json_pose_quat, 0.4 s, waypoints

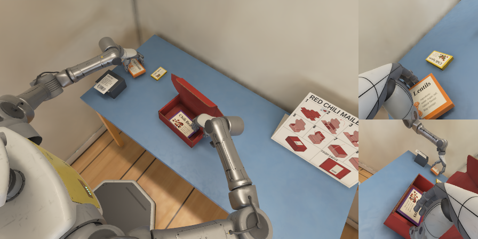R 621 -112 917, 0 0 -100, 0 100 0, 32, tips 15 26 134, 24 75 135, 6 75 135, -12 75 132. L 690 467 836, 0 0 -100, -99 16 0, 80, tips 10 -1 134, 24 -97 136, 7 -97 135, -11 -98 131. Base. Camera 246 -297 1828, 34 29 -89, 70 -71 3
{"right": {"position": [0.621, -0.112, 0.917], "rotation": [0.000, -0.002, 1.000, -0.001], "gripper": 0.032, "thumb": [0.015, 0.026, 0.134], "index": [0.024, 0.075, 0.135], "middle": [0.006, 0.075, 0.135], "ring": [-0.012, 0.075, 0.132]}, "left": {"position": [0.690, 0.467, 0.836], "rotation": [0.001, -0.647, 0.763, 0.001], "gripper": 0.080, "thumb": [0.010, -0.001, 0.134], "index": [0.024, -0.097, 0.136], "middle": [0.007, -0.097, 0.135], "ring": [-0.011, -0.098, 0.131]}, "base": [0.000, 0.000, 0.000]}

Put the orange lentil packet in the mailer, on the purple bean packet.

{"right": {"position": [0.621, -0.113, 0.917], "rotation": [0.001, -0.002, 1.000, 0.000], "gripper": 0.033, "thumb": [0.014, 0.026, 0.134], "index": [0.025, 0.076, 0.136], "middle": [0.006, 0.075, 0.136]}, "left": {"position": [0.688, 0.452, 0.904], "rotation": [-0.003, -0.650, 0.760, -0.005], "gripper": 0.065, "thumb": [0.009, -0.017, 0.135], "index": [0.025, -0.089, 0.137], "middle": [0.006, -0.091, 0.135], "ring": [-0.011, -0.096, 0.131]}, "base": [0.000, 0.000, 0.001]}
